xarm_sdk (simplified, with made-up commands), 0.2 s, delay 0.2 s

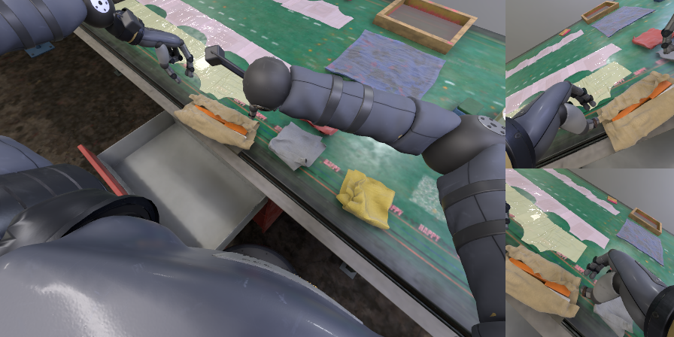R 465 159 952, 3 28 -96, 100 -9 0, 21, tips 15 29 124, 23 65 125, 6 65 125, -10 40 66, -21 39 60. L 509 402 952, -8 -23 -97, -94 35 0, 22, tips 15 -28 125, 24 -65 126, 6 -65 125, -10 -40 66, -21 -39 59. Base. Head 22 62. Camera 110 25 1347, 43 18 -88, 38 -93 0
right.set_servo_cartesian([464.6, 159.0, 952.2, 179.7, -16.2, 84.6])
right.set_gripper_position(190)
right.move_thumb(15.2, 28.5, 124.5)
right.move_index(23.2, 64.9, 125.4)
right.move_middle(6.3, 65.1, 125.5)
right.move_ring(-9.6, 40.3, 66.2)
right.move_little(-21.5, 39.0, 59.7)
left.set_servo_cartesian([508.6, 401.9, 952.2, -179.9, -14.0, -110.3])
left.set_gripper_position(194)
left.move_thumb(15.2, -28.3, 124.7)
left.move_index(24.0, -65.1, 125.8)
left.move_middle(6.2, -65.3, 125.2)
left.move_ring(-9.8, -40.0, 65.6)
left.move_little(-21.4, -38.9, 59.2)
base.move(0.0, 0.0, 0.0)
head.move(22.1, 62.0)

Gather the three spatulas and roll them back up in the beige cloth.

right.set_servo_cartesian([451.9, 158.5, 946.0, 180.1, -15.1, 83.3])
right.set_gripper_position(278)
right.move_thumb(15.2, 23.5, 124.5)
right.move_index(23.2, 69.9, 125.4)
right.move_middle(6.3, 70.1, 125.5)
right.move_ring(-9.6, 40.3, 66.4)
right.move_little(-21.3, 39.0, 59.7)
left.set_servo_cartesian([508.6, 401.8, 952.3, -179.9, -14.0, -110.3])
left.set_gripper_position(193)
left.move_thumb(15.2, -28.1, 124.8)
left.move_index(23.9, -65.2, 125.7)
left.move_middle(6.2, -64.9, 125.2)
left.move_ring(-9.8, -39.9, 65.1)
left.move_little(-21.2, -38.9, 59.2)
